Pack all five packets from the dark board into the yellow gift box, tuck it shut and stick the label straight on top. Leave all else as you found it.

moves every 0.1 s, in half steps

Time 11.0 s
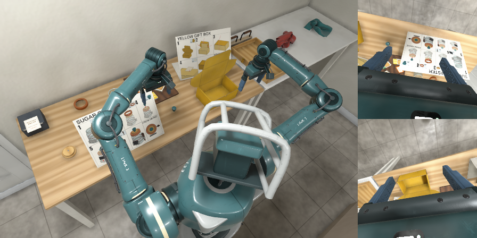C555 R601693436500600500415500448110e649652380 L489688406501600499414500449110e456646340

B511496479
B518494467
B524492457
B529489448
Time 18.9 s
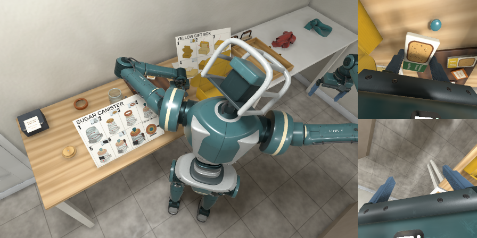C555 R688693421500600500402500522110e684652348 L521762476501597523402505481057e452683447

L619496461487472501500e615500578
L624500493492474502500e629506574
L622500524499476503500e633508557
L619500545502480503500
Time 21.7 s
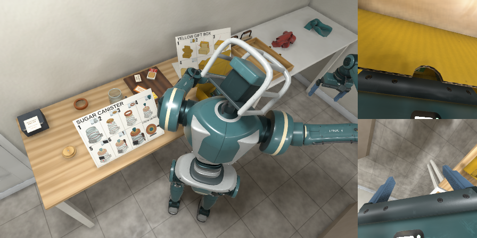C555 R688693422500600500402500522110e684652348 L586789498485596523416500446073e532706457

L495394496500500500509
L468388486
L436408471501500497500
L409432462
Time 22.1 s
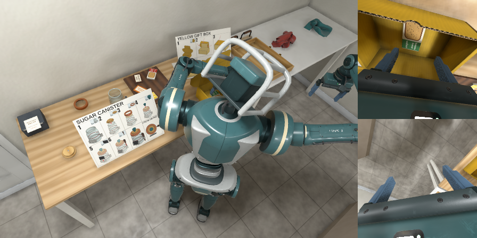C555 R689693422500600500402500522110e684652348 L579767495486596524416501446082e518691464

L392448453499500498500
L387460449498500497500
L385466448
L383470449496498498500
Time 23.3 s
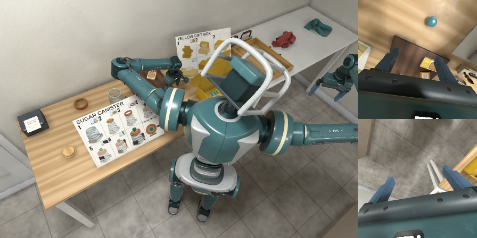C555 R688693422500600500402500522110e684652348 L504756483496600507431502428082e445682440

L387528552491478496500
L383526550495482496500e476506472
L381526546498482497500e482506478
L383526545499484498500e489506486
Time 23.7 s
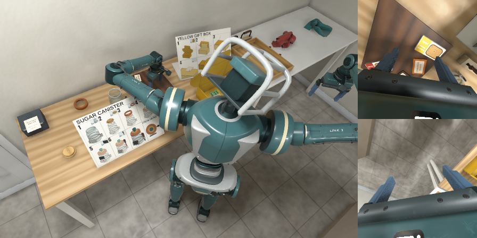C555 R688693422500600500402500522110e684652348 L479762494499600501443500418082e440684434

L386526543500484500500e497508495
L403520537500486500500
L422516529500490500500
L459508518500496500500
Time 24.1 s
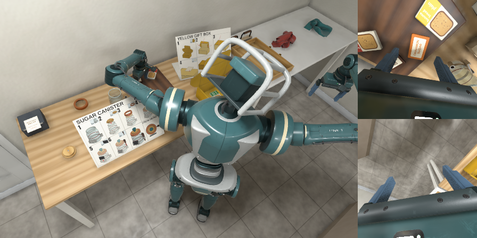C555 R688693422500600500402500522110e684652348 L457767502500600500452500413082e440686434

hold
hold
hold
hold
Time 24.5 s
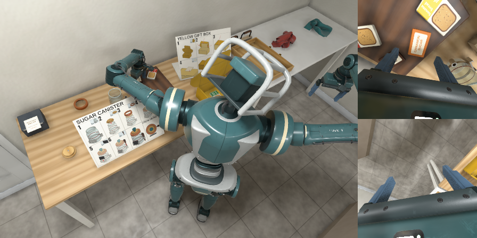C555 R688693422500600500402500522110e684652348 L456767503500600500452500412082e441686435

hold
L499528498
L498554497
L499568494500502500500
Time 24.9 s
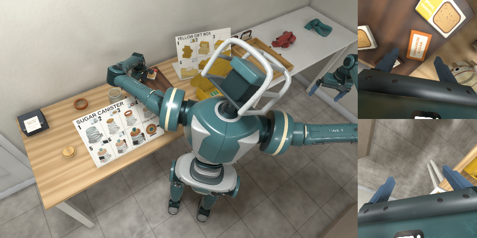C555 R688693422500600500402500522110e684652348 L455775503500600500452500412082e442688436

L500566496
L499556498
L500542500
L500526500
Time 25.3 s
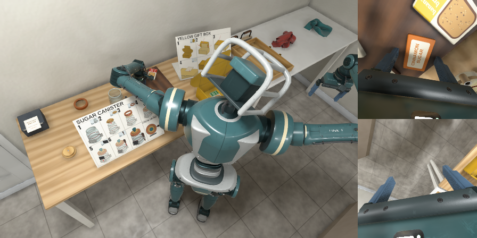C555 R688693422500600500402500522110e684652348 L455785502500600500451500413082e444693438

L500514500
hold
hold
L500502500500500500464
hold
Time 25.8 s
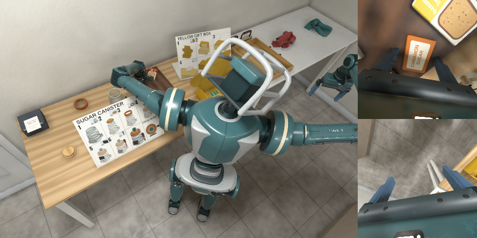C555 R688693422500600500402500522110e684652348 L455787502500600500451500413081e445694439

hold
hold
hold
L500504500
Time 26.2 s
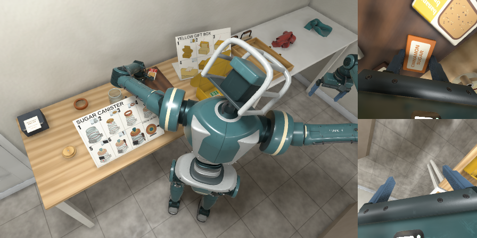C555 R688693421500600500402500522110e684652348 L455787502500600500451500413054e445694439

hold
hold
L500492500500500500490
L500480500
L500462500
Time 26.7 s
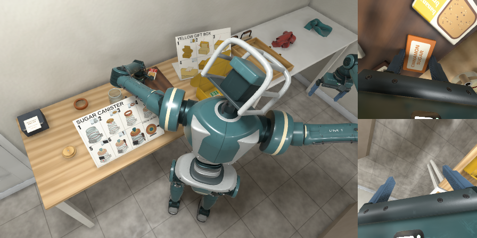C555 R688693422500600499402500522110e684652348 L455785502500600500451500413054e444693438

L506448499
L536438494502506499500
L573436486503512498500e486470485
L597442479503514498500e492474491
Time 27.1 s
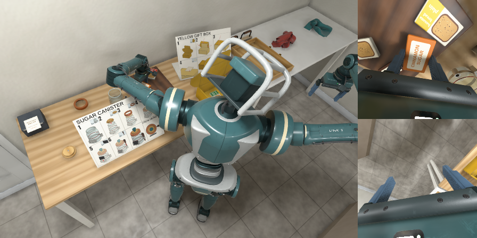C555 R688693422500600499402500522110e684652348 L464772501500600502447502415054e441687435

L608450474502516496500e498480501
L613454474502516496500
L613456471503516498500
L611458463503516498500
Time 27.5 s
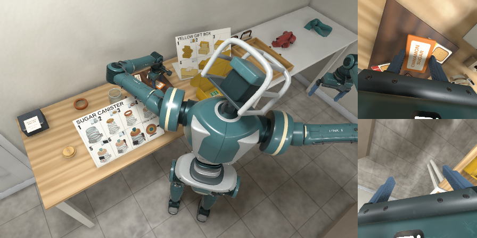C555 R688693422500600499402500522110e684652348 L488762494502600505438505422054e442684436

L610460454501516497500
L605464446499514498500
L603466435498512501500e532482534
L597472429495510503500e537480538
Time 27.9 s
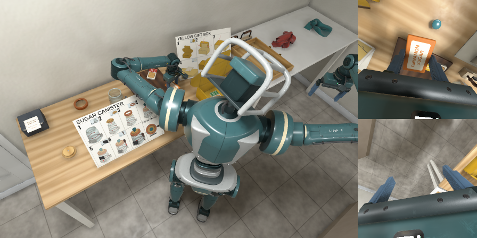C555 R688693422500600499402500522110e684652348 L511753482503600505430505429054e447681442

L596478428492510502500e551484546
L607492449492510502500e571490560
L616504479494510501500e595494569
L618516510496510500500
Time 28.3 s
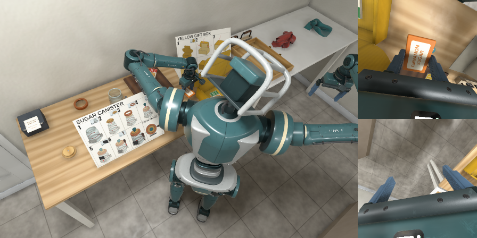C555 R688693421500600500402500522110e684652348 L534751472500600500424500435054e463678455

L617524532498510501500
L611528548500508500500
L607532557502508499500
L601536563503508498500
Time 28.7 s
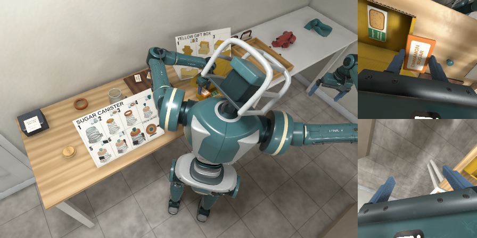C555 R688693422500600499402500522110e684652348 L558757480499600498420498440054e489683465

L600538565503508498500
L599542566502508499500
L594550562502508499500
L568570547503506498500
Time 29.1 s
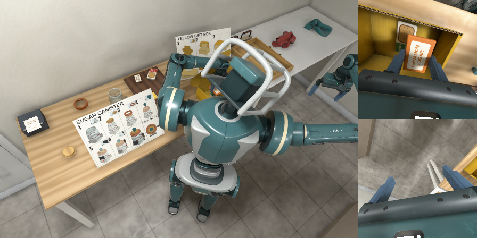C555 R688693422500600499402500522110e684652348 L580766494499600498417499445054e515692465

L539584530504504500500
L515576517
L502558508
L496542505
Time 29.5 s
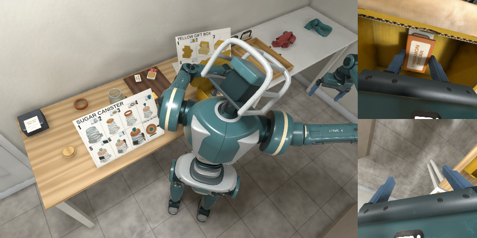C555 R688693422500600500402500522110e684652348 L586782497500600500416499446054e526702460

L497528502502502499517
L498514501
L498504501500500500500
hold
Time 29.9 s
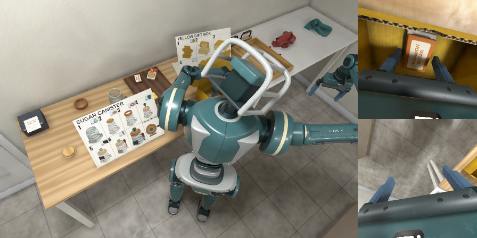C555 R688693422500600500402500522110e684652348 L586786498500600500416500446071e527704459

hold
hold
L500446500
L493398497500498500513
L467400480500490500500
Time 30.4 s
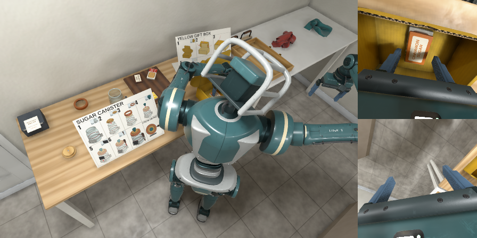C555 R688693422500600500402500522110e684652348 L585775497500600501416500446075e523698462

L437430458500480500500
L417442448502474499500e386440516
L407450439502472499500e386448506
L401454434500470500500
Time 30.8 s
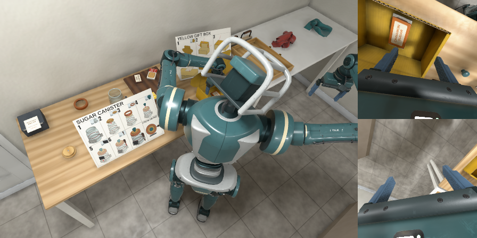C555 R688693422500600500402500522110e684652348 L569761487501600503426502432084e500685466

L399458433500468500500
L395458439502466499500
L391462444502464499500
L385470460502460496500
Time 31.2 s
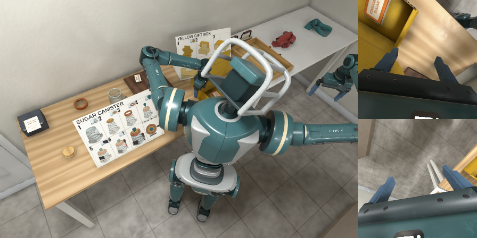C555 R688693422500600500402500522110e684652348 L547752473501600505446505416084e474679460

L380478479506456494500
L382492513508454493500e390498426
L391510547508452490500e414508431
L393526563505450490500e427518434
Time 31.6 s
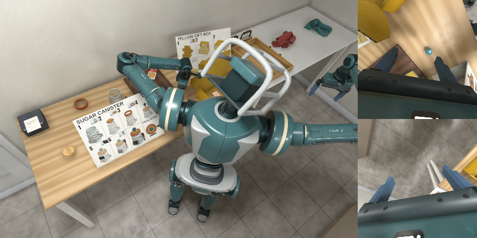C555 R688693421500600500402500522110e684652348 L525749474504599510472511405084e451679445

L390534557500448493500e444522443
L384538540495444496500e452518445
L381540523491442496500e458516446
L381538512487440498500e467512452
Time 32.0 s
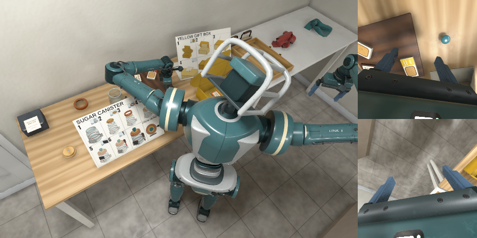C555 R688693422500600500402500522110e684652348 L498758485505599510519509402084e440683433

L377540502485440502500e473510460
L393536497486448504500
L412530497489456505500
L447518497493472504500
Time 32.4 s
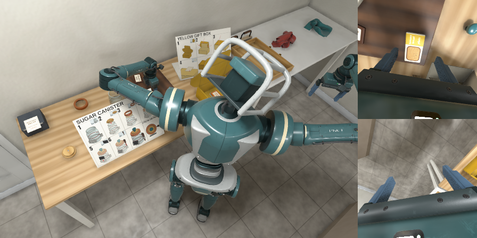C555 R688693422500600500402500522110e684652348 L474766485501600501556500417084e435685426

L478506499
hold
hold
hold
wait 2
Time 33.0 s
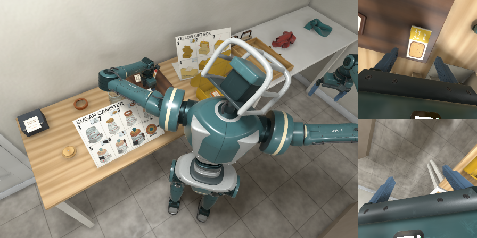C555 R688693422500600500402500522110e684652348 L471767485500600500560500420084e435685426

L503500501
hold
L502500499
hold
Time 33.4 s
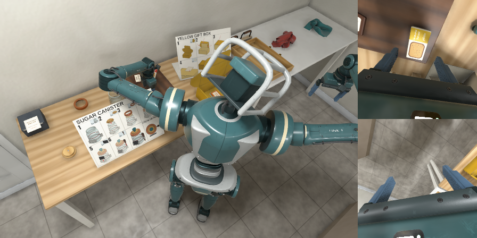C555 R688693422500600500402500522110e684652348 L472767485500600500560500420084e435685426

hold
L502526499
L502554496
L502566496
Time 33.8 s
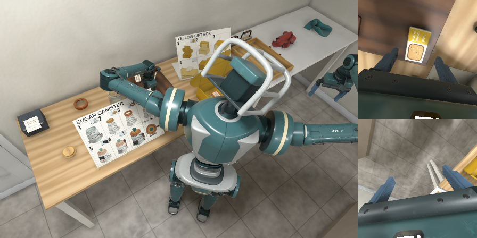C555 R688693421500600500402500522110e684652348 L472772485500600500560500420084e436686427

L501566497
L502556499
L500542500
L500526500
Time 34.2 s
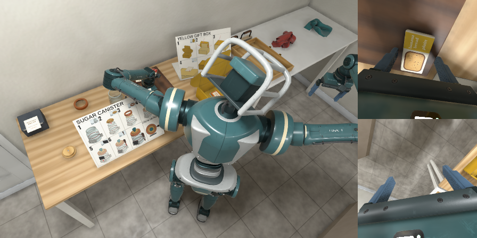C555 R688693422500600500402500522110e684652348 L472784484500600500560500420084e439690431

L500514500
hold
hold
L500500500500500500464
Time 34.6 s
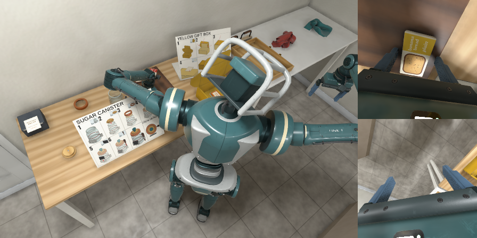C555 R688693422500600500402500522110e684652348 L472786484500600500560500420084e439690432

hold
L500502500
hold
hold
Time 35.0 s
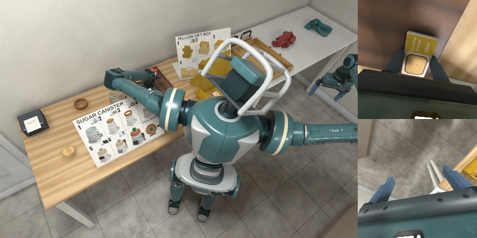C555 R688693422500600500402500522110e684652348 L472786484500600500560500420057e439690432

hold
hold
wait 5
L499490498
L499476498
